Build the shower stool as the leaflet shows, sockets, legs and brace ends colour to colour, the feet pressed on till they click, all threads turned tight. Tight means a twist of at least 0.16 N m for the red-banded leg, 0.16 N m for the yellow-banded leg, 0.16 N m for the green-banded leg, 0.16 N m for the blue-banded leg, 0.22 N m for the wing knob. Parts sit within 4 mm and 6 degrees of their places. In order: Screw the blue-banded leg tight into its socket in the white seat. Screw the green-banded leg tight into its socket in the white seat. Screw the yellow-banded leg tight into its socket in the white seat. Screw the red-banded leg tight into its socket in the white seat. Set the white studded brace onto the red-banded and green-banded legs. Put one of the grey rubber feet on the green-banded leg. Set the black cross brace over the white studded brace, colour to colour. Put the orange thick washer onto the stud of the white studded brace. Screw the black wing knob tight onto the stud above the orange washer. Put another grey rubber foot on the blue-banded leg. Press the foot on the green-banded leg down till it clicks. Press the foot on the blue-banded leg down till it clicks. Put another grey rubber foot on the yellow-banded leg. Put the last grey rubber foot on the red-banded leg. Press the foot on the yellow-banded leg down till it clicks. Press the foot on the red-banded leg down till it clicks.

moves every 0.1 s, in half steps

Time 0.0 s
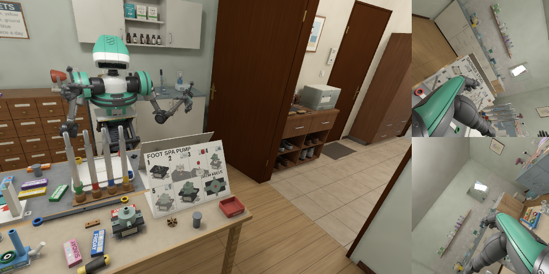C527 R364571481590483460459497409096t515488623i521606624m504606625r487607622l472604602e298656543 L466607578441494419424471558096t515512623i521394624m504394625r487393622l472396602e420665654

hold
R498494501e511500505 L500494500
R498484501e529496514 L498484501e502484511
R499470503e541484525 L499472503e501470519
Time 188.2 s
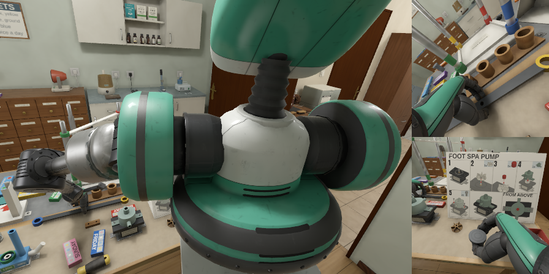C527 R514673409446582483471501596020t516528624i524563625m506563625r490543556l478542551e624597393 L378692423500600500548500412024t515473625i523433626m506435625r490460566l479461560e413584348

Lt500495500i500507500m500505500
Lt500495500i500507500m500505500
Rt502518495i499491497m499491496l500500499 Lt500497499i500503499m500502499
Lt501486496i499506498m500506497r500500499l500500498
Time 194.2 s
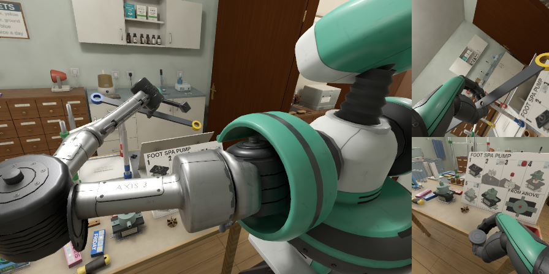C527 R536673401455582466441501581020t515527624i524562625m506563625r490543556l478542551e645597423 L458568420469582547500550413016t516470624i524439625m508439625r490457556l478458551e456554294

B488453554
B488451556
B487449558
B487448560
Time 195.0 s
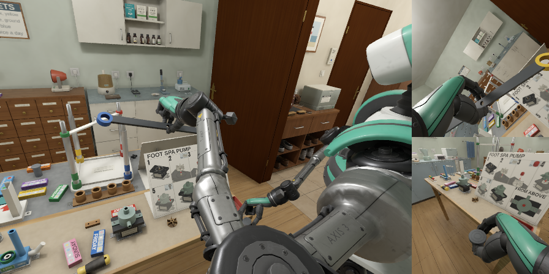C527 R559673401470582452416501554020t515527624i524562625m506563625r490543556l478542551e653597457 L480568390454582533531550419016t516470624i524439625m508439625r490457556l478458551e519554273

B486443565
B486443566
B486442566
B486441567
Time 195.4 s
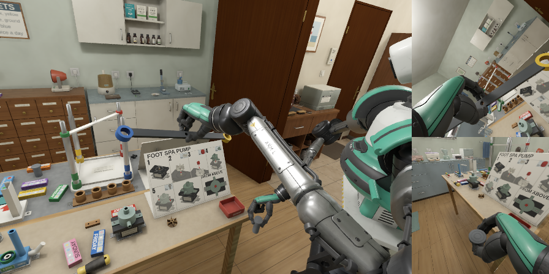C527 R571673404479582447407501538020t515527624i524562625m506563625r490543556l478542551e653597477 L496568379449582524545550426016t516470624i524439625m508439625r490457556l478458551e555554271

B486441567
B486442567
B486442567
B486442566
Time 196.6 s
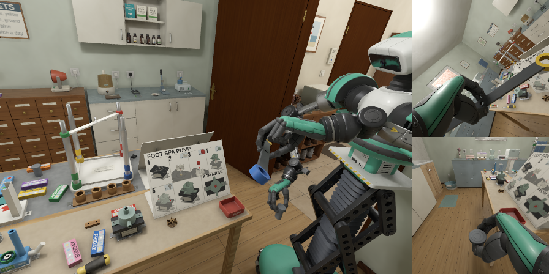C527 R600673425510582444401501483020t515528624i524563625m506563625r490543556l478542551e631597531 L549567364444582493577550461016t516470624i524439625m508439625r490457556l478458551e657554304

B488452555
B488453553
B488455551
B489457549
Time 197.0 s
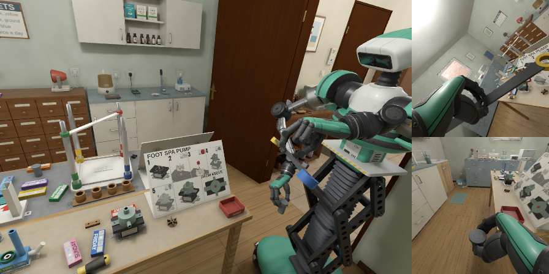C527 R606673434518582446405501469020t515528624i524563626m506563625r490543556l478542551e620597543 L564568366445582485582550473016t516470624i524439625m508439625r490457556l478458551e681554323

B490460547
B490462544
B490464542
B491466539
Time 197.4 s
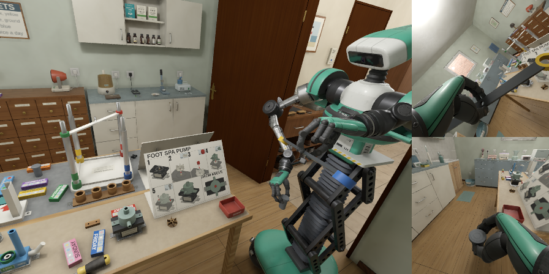C527 R609673441525582449410501457020t515528624i524563626m506563625r490543556l478542551e610597551 L577568368448582478585550484016t516470624i524439625m508439625r490457556l478458551e698554341

B491469536
B492471533
B492474530
B493476527
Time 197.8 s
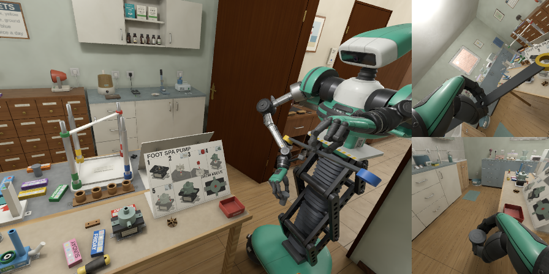C527 R611673447529582451414501450020t515528624i524563626m506563625r490543556l478542551e601597557 L585567371450582474586550491016t516470624i524439625m508439625r490457556l478458551e709554356

B494480524
B495482521
B496485517
B496488514
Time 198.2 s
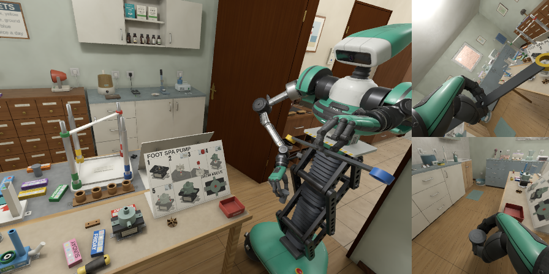C527 R612673451532582453417501444020t515528624i524563626m506563625r490543556l478542551e595597560 L591568374452582471587550497016t516470624i524439625m508439625r490457556l478458551e716554366

B497491511
B498494508
B499496504
hold
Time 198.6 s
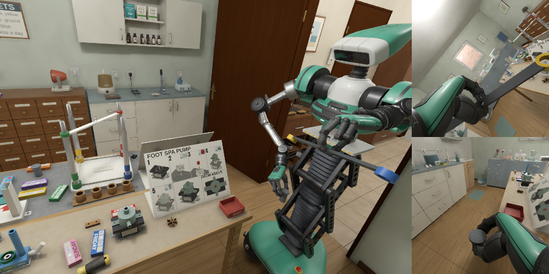C527 R612673452533582454418501442020t515528624i524563626m506563625r490543556l478542551e593597561 L593568375452582470587550498016t516470624i524439625m508439625r490457556l478458551e718554370

B500496500
B501492500
B500487500
B500483500
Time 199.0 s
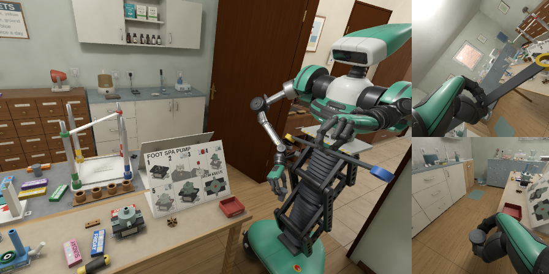C527 R611673455533582454418501442020t515528624i524563626m506563625r490543556l478542551e592597563 L591568377452582470587550498016t516470624i524439625m508439625r490457556l478458551e717554373

B500478500
B500474500
B500471501
B500467501
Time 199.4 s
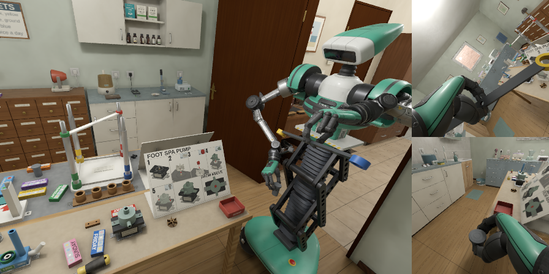C527 R606673463533582454418501442020t515528624i524563626m506563625r490543556l478542551e587597572 L586568386452582470587550498016t516470624i524439625m508439625r490457556l478458551e712554382

B500463501
B500459500
B500456501
B500452501
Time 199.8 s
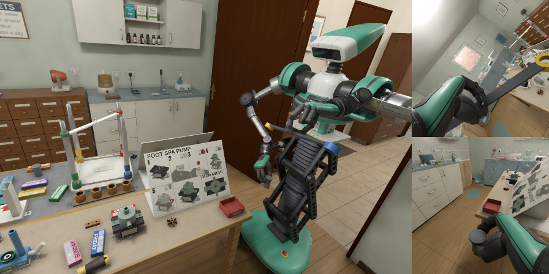C527 R597673479534582454419501442020t515528624i524563626m506563625r490543556l478542551e579597587 L578568402452582470587550499016t516470624i524439625m508439625r490457556l478458551e704554396

L499498503 B500449501
B500446501
B500444501
B500442501
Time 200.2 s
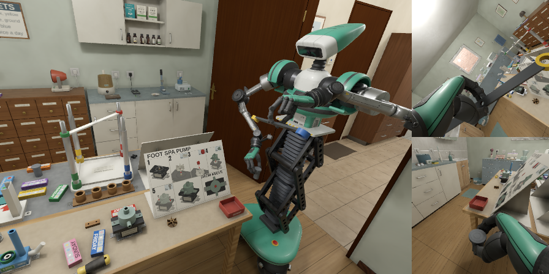C527 R586673499534582454419501442020t515528624i524563626m506563625r490543556l478542551e568597605 L567568421452582470587550499016t516470624i524439625m508439625r490457556l478458551e694554416

B500440501
B500438501
B500436501
B500435501
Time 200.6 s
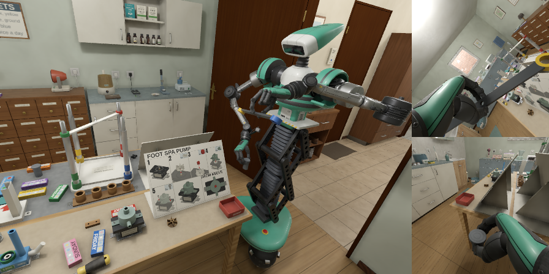C527 R576673518534582454419501442020t515528624i524563626m506563625r490543556l478542551e555597627 L557568441452582469587550499016t516470624i524439625m508439625r490457556l478458551e682554438

B500434501
B500434501
B500433501
B500433501
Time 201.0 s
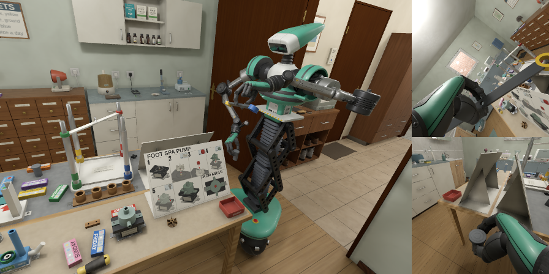C527 R561673545534582454419501441020t515528624i524563626m506563625r490543556l478542551e542597651 L542568467452582469587550499016t516470624i524439625m508439625r490457556l478458551e669554462

B500433502
Rt502518494i498490497 B500434502
B500435501
B500436501
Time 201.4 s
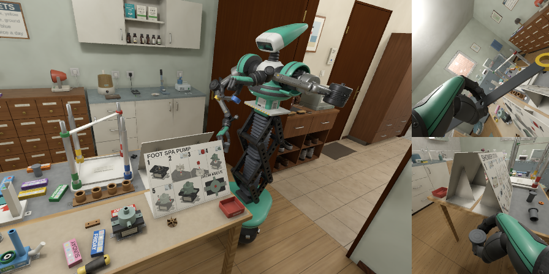C527 R549673566534582454419501441020t515528624i524563625m506563625r490543556l478542551e528597675 L530568488453582469587550500016t516470624i524439625m508439625r490457556l478458551e656554486

B500437501
B501439501
B500441501
B500443501
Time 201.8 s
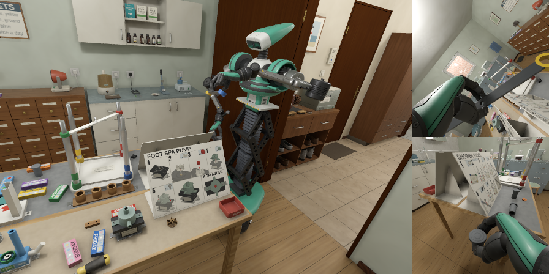C527 R535673590534582454419501441020t515528624i524563625m506563625r490543556l478542551e515597696 L517568512453582469587550500016t516470624i524439625m508439625r490457556l478458551e644554508

B500446501
B500449501
B500452501
B500454501
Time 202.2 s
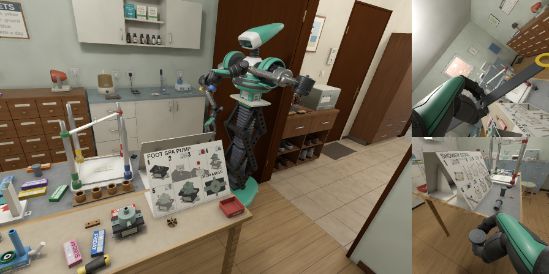C527 R525673608534582454420501441020t515528624i524563625m506563625r490543556l478542551e504597715 L507567530453582469587550500016t516470624i524439625m508439625r490457556l478458551e634554527

B500458501
B500461501
B500465500
B500469500
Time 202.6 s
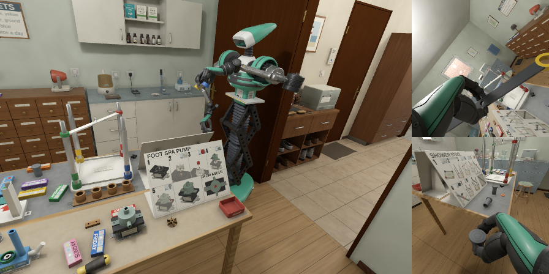C527 R517673622535582454420501440020t515528624i524563625m506563625r490543556l478542551e496597729 L499567544453582469587550500016t516470624i524439625m508439625r490457556l478458551e626554541

Li497514495m498514493 B500474500
B500478501
B500481500
B500486500
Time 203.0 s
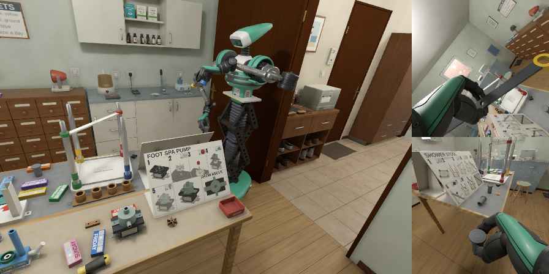C527 R513673628535582455420501440020t515528624i524563625m506563625r490543556l478542551e491597737 L495568551453582468587550500016t516470624i524438625m507439625r490457556l478458551e621554550

B500490500
hold
B500497501
B500496505
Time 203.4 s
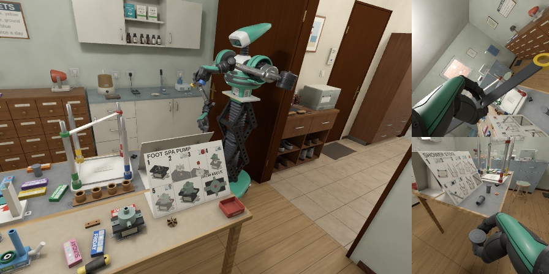C527 R512673631535582455420501440020t515528624i524563625m506563625r490543556l478542551e490597739 L494568553453582468587550501016t516470624i524438625m507439625r490457556l478458551e620554552

B500491511
B500486518
B501480523
Lt501471489 B501476529
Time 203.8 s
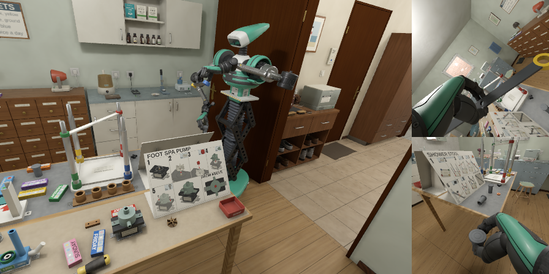C527 R511673633537582457423501436020t515528624i524563625m506563625r490543556l478542551e484597740 L498568554455582466587550505016t516470624i524438625m507439625r490457556l478458551e622554559

B501471535
B501467541
B502463546
B502459550
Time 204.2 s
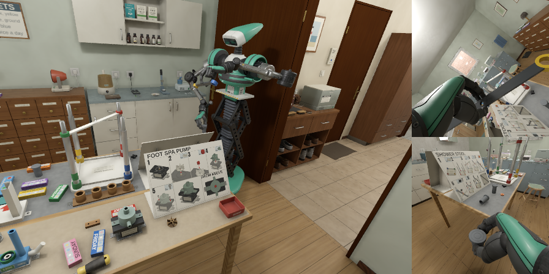C527 R509673636541582461430501428020t515528624i524563625m506563625r490543556l478542551e469597740 L504568557458582462586550514016t515470624i524439625m507439625r490457556l478458551e628554576

B502455555
B502452560
B503449564
B504445567
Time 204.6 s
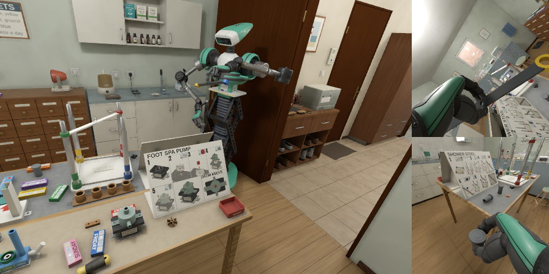C527 R504673642547582468443501418020t515528624i524563625m506563625r490543556l478542551e448597738 L513567563465582455582550528016t515470624i524439625m507439625r490457556l478458551e632554602

B504442570
B504440573
B504439576
B505437578
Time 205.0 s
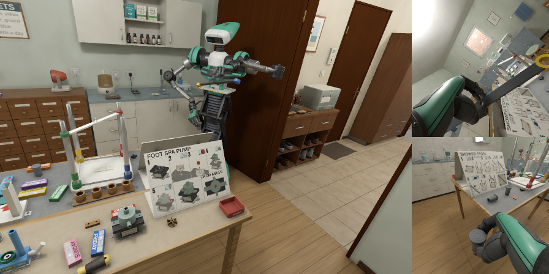C527 R497673648553582479461501408020t515528624i524563625m506563625r490543556l478542551e423597731 L522567572475582449574550545016t515470624i524439625m507439625r490457556l478458551e630554636

B505436580
B505435580
B505434581
B505434581
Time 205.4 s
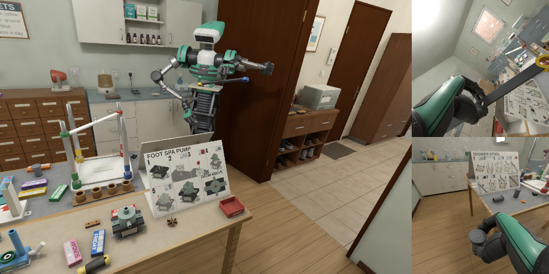C527 R487673653556582493487501401020t515528624i524563625m506563625r490543556l478542551e397597716 L531567586489582444560550562016t515470624i524439625m507439625r490457556l478458551e621554671

B505435581
B504436580
B504436579
B504437577
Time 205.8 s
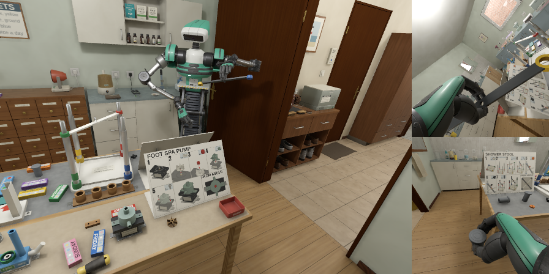C527 R478673656557582506509501400020t515528624i524563625m506563625r490543556l478542551e376597696 L535567601502582443545550574016t515470624i524439625m507439625r490457556l478458551e604554704

B504439575
B504442572
B504444569
B503447565
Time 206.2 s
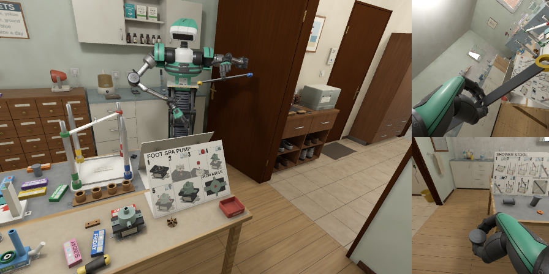C527 R469673656554582517530501404020t515528624i524563625m506563625r490543556l478542551e360597674 L536567613514582445529550582016t515470624i524439625m507439625r490457556l478458551e582554729

B503450562
B503453558
B502456553
B501461548
